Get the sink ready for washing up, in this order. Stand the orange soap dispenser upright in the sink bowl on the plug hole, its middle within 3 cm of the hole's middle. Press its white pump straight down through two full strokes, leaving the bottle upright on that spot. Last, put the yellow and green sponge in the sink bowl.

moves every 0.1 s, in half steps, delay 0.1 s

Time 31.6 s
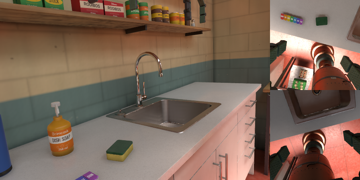C510 R575466473500600500566500575138e659424464 L493464385500600500566500575138e541424314

hold
R500504500e496516514 L500504500e486516496
R500516500e492546539 L500516500e461546489
R498534501e483578560 L498534501e439580484
R495552504e478602569 L495552504e429604485
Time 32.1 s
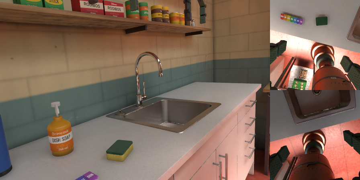C510 R575467472500600500566500575138e659427466 L494465385500600500566500575138e539426313

R495566504499500498500e475612569 L494566502e429616488
R500570503e474612562 L497570500499500498500e434614491
R501562502e478600551 L502564499e446602496
R503554500e479590540 L502556499e460586500
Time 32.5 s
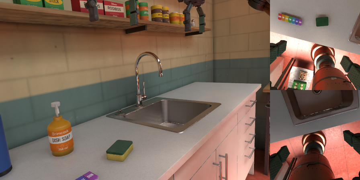C510 R575478473500600500566500575138e655444477 L493476385500600500566500575138e527444311

R500550500e479582531 L500550500e474572501
R502552499e484574527 L500550500e483562499
R500550500e490562519 L500548500e489554499
R502546499e493554514 L502546499e492550497
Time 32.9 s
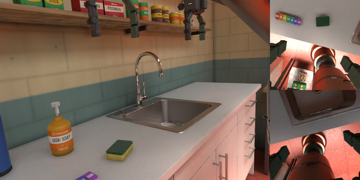C510 R575487473500600500566500575138e652459484 L492485385500600500566500575138e522457311

R503546497e496550511 L503546497e493550495
R503542497e498548510 L505542496e495548497
R505530496e497542505 L505530496500500500500e496544498
R503514497500500500500 Le500526500
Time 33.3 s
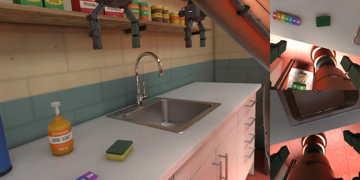C510 R575495473500600500566500575138e651467486 L493493385500600500566500575138e520466310

L503502497
R503498497
hold
hold
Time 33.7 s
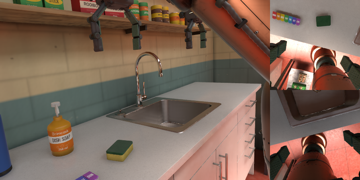C510 R575496472500600500566500575138e651470486 L493493385500600500566500575138e520469310

hold
R514500488e519492497 L491510508503496503500
R532500472e539482493 L482522516507490508500
R559498449e566470485 L465540530510480512500
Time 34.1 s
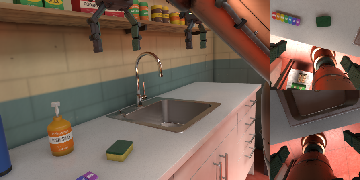C510 R576496472500600500566500575138e651470486 L492494385499600500565500576138e520469310

R580500431e579474487 L452556542512472516500
R595498417e584484493 L440568552514466519500
R603500414e580494497 L432574559515464524478
R601500415e571498499 L430576560515462527500
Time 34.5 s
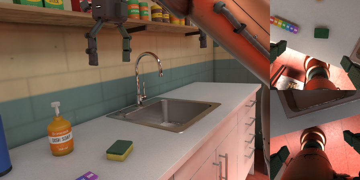C510 R589496460500600500566500575138e663466484 L484504393490599506552500585138e518471310

R591500421e561500497 L429578562514462528500
R570498440 L429578562512462529500
R547500459499500498500 L429578562511462528500
R524500479 L428578560509462529500
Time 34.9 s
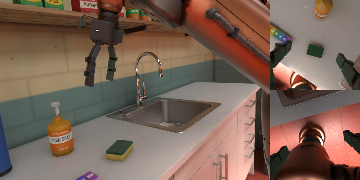C510 R603496448499600501566500575138e674466483 L472517403473596508531501595116e516474313

R511500491 L428578560508462530500
L428580560506462532500e485512568
L426582559505462530500e486514581
L425586557502464530500e487520588
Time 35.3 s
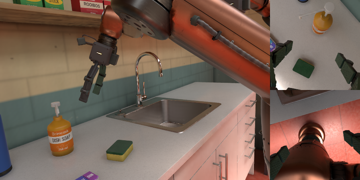C510 R605496446500600500566500575138e676466483 L460530413456590503509501600116e513477322

L423588551502466527500
L432582538500474521500
L444568524500484516500
L464546510
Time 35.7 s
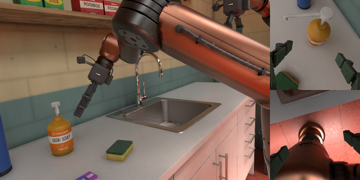C510 R605496446500600500566500575138e676466483 L448544421445583494490501600116e510481337

L479528503
hold
L496506498501500502500
hold
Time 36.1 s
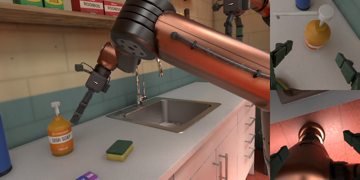C510 R605496446500600500566500575138e676466483 L444549422443582493489500599116e508485341

hold
hold
L486508499
L469520495
L449534494
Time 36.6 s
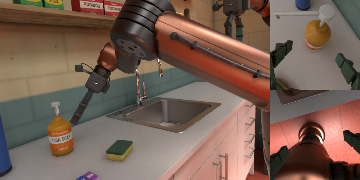C510 R605496446500600500566500575138e676466483 L444550422443582494489500599116e508485341

L438542490e486528512
L430544489e486530515
L431544488501500502460
L444536490501500502460
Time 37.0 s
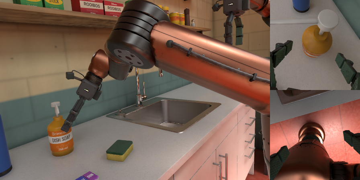C510 R605496446500600500566500575138e676466483 L434556420443582493488500599116e506489343

L459528493501500502460
L476516497500500500460
L490506498500500500466
hold
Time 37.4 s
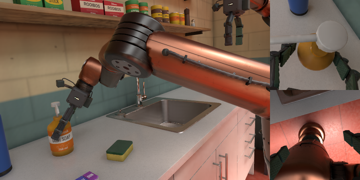C510 R605496446500600500566500575138e676466483 L426562419443582493488500599095e504494344

hold
hold
L502498499
L502484499
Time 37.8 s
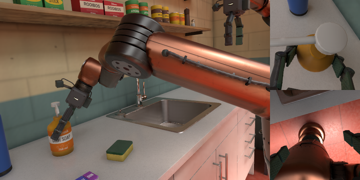C510 R605496446500600500566500575138e676466483 L426562419443582493488500599082e504494345

L502466499
L500444500
L501430502
L504438502
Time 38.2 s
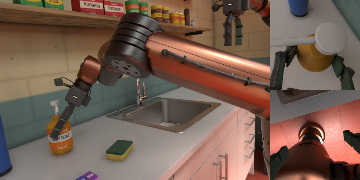C510 R605496446500600500566500575138e676466483 L425559419443582493488500599082e505493344

hold
L503484500
hold
hold
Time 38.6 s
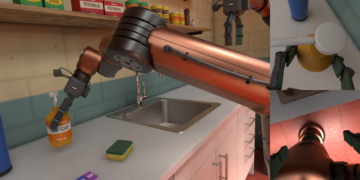C510 R605496446500600500566500575138e676466483 L426552419443582493488500599082e506491344

hold
hold
hold
L504492499
hold
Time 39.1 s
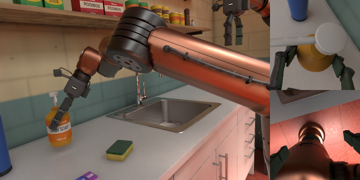C510 R605496446500600500566500575138e676466483 L426552419443582493488500599082e506491344

hold
hold
hold
L520494517501510502500e503490497
L540492537501520502500e507482496
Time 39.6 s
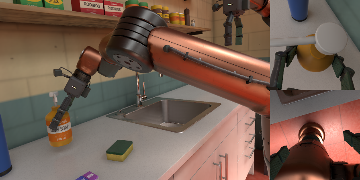C510 R605496446500600500566500575138e676466483 L426552419443582493488500599082e506491344

L568492563500532500500
L587490578498540501500
L600492591500546500500
L602492594500548500500e508486503
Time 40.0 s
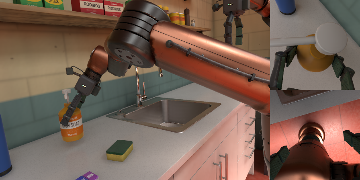C510 R605496446500600500566500575138e676466483 L437552430442582504507500600082e507489343

L604492595502550499500e509486511
L604492595500550500500e512484516
L605492597500550500500e510490521
L605490597500550500500e510492523
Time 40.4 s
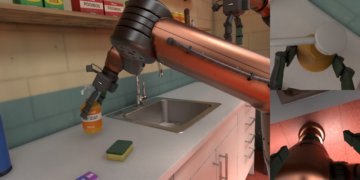C510 R605496446500600500566500575138e676466483 L454551446446582520535500594082e508486345

L604490595500550500500e508498528
L604492595502550499500e508500530
L604494595502550499500e509502535
L604492595502550499500e511502541
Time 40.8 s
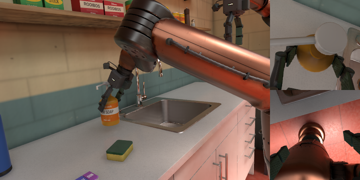C510 R605496446500600500566500575138e676466483 L471551462454582535560500580082e510486349

L602492594500550500500e513504542
L602490594501550502500e512508548
L604492592501550502500e515510553
L605492594501550502500e516514555
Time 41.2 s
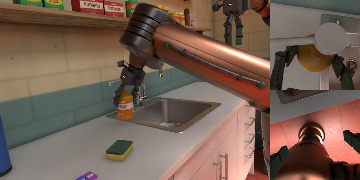C510 R605496446500600500566500575138e676466483 L488551478466582546581500559082e512487357

L605492594500548500500e520518562
L605492594502548499500e524518567
L605498594502548499500e525528574
L605508594503548500500e527532574
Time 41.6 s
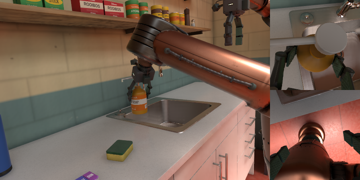C510 R605496447500600500566500575138e676466483 L506550494481582554594500533082e515490367

L601526592503542500500e530542580
L597544588501536502500e534546576
L589568579501528502500e534552573
Re497504500 L580584571501522502500e533558572
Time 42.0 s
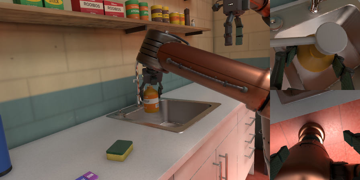C510 R605496447500600500566500575138e676465483 L522556510495582557600500509082e520496381

L568602560e531562563
L556612552502508499500e530562556
L552618545
L549620542
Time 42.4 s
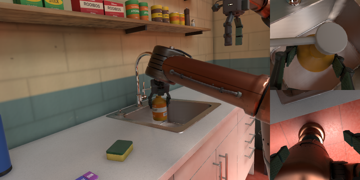C510 R605496447500600500566500575138e676466483 L535576522500582557600499501082e527510395

L546616537
L539606533
L528582523501498502500e529548530
R502498496 L517558514
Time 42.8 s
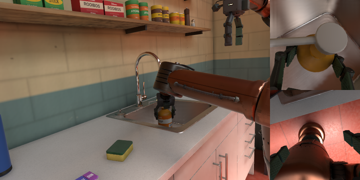C510 R605496447500600500566500575138e676466483 L541594528500582557600499500082e532520401

L510540505
L503532500
L502528499
L502522499
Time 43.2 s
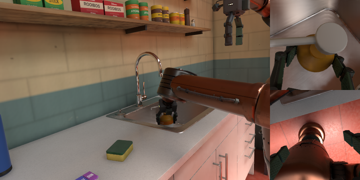C510 R605496447500600500566500575138e676466483 L543602529500582558600500501082e535525404

hold
L500500497
hold
hold
L500504497500500500512
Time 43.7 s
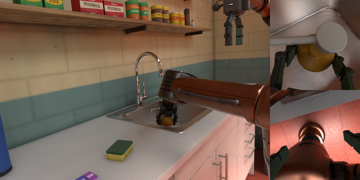C510 R605496446500600500566500575138e676466483 L543604529499581558600500501082e535527404

hold
hold
hold
hold
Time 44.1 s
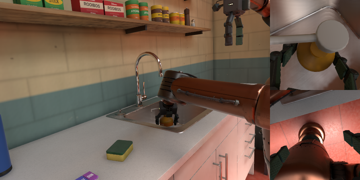C510 R605496446500600500566500575138e676466483 L543605529499581558600500501094e535527404

hold
L499492493500500500510
L500480482
L501458465
L503438445e456430456
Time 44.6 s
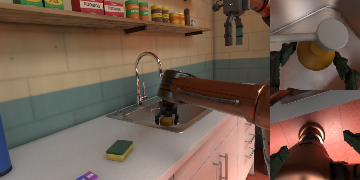C510 R605496446500600500566500575138e676466483 L543604528499581558600500501101e534526404

L500422439500500500460e455420449
L501416443499500498460e465420451
L501416459499500498460
L503418476499500498460
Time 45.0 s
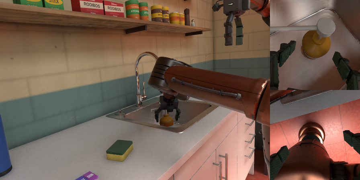C510 R605496446500600500566500575138e676466483 L543593519499581558600500502099e527514396

L504420489497502500460
L502422496497502500460
L503422503500500500460
L501424507500500500460e511468498
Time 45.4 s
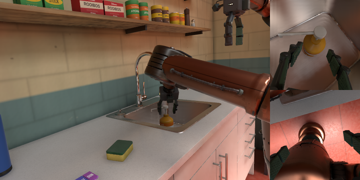C510 R605496446500600500566500575138e676466483 L544579516500582558600500501065e526507392

L500434518500500500460e522476510
L502452533500500500460
L502476546500500500462
L499496554
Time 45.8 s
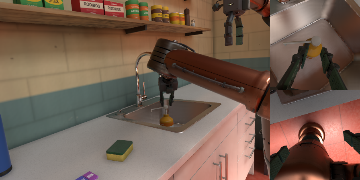C510 R605496446500600500566500575138e676466483 L544568519500582558600500501029e528502393

L499506551
L500508543
L501506528
L500502516
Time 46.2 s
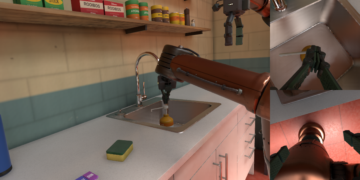C510 R605496446500600500566500575138e676466483 L544568527500582557600500501000e535507400

hold
hold
hold
hold
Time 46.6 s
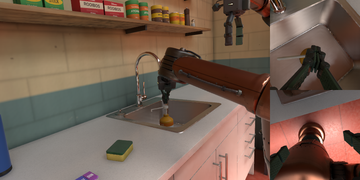C510 R605496446500600500566500575138e676466483 L544568530500582558600500501000e537509402

hold
L500508500
L502518499
L502528499
L502532499
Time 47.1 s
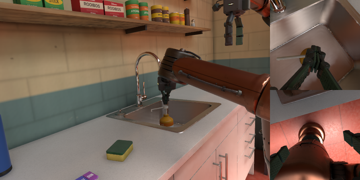C510 R605496446500600500566500575138e676466483 L544570530500582558600500501000e537509402

L499532498
L499534498e498510501
L499534498
L499534498
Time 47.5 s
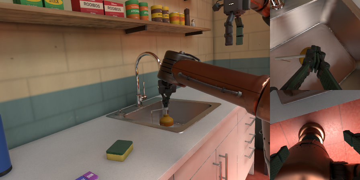C510 R606496446500600500566500575138e676466483 L544574530499581559600500501000e536511402

L499528498
hold
hold
hold
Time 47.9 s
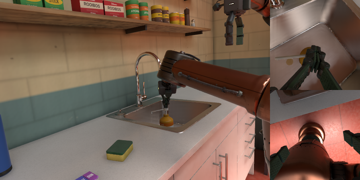C510 R606496446500600500566500575138e676466483 L544575530499580559600500501000e535511402

hold
hold
L500516500
L500504500
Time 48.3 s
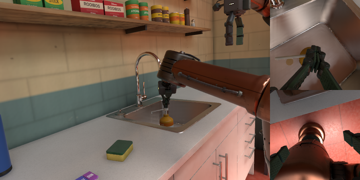C510 R606496446500600500566500575138e676466483 L544575530499580559600500501000e535511402

L500488500
L499476498
L499474498
L499478498
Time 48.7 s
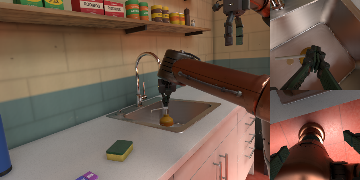C510 R605496446500600500566500575138e676466483 L544572530500581558600500501000e536511402

hold
hold
hold
hold
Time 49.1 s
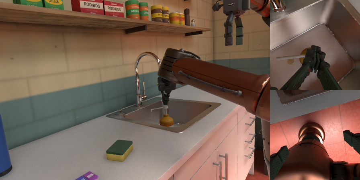C510 R605496446500600500566500575138e676466483 L544570529500582558600500501000e536510402

hold
hold
hold
hold
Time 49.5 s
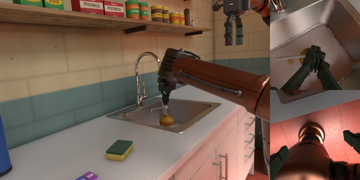C510 R605496446500600500566500575138e676466483 L544570529500581558600500501000e536509402

hold
L500512500
L500522500
L499534498
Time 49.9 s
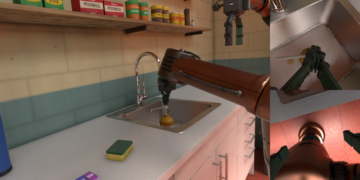C510 R606496446500600500566500575138e676466483 L544571530500581558600500501000e536510402

L499536498e498512504
L499536498
L499536498
L499532498
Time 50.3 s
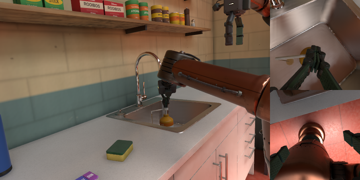C510 R606496446500600500566500575138e676466483 L544575530499581559600500501000e536511402

hold
hold
hold
hold
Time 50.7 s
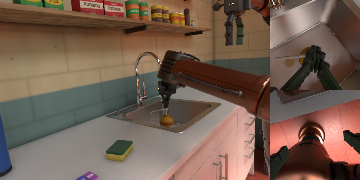C510 R606496446500600500566500575138e676466483 L544575530499580559600500501000e535512402

hold
hold
hold
L499508498
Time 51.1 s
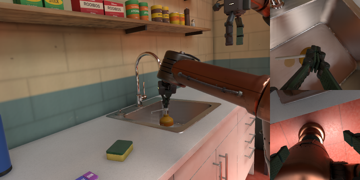C510 R606496446500600500566500575138e676466483 L544575530499580559600500501000e535512402

L499488498
L499462498
L496438493497500500500
L488432474494502500500e497456484
